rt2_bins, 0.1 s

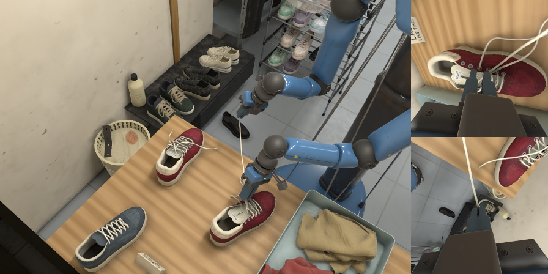R 409 -294 979, 25 -35 -90, 83 -40 39, 2. L 593 -26 930, 45 6 -89, -89 8 -45, 12. Base. Camera 1045 342 2039, -35 -47 -81, -82 57 2

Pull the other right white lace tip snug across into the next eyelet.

0 128 128 128 128 128 128 255 129 128 128 130 127 126 222 128 128 128
